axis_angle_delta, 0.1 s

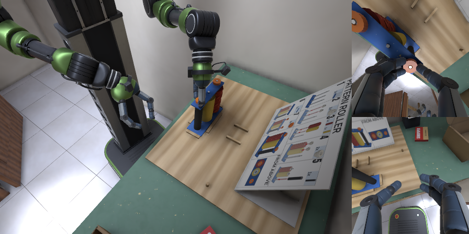R 357 -102 170, 71 0 -70, 0 -100 0, 38, tips 0 -28 146, 12 27 147, -12 27 146. L 427 86 184, 0 0 -100, 74 -67 0, 19, tips 0 20 144, 12 -17 145, -12 -16 145. Base. Camera 737 -282 687, -48 40 -78, 67 74 -4

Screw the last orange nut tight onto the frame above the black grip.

right position: 0.0 0.0 0.0; gripper: 3.8; thumb: 0.0 0.0 0.0; index: 0.0 0.0 0.0; middle: 0.0 0.0 0.0
left position: 0.0 0.0 0.1; rotation: 0.00 0.00 -1.00 29.5; gripper: 0.5; thumb: 0.0 -2.2 -1.0; index: 0.0 1.8 -0.7; middle: 0.0 1.8 -0.7
base: 0.0 0.0 0.0
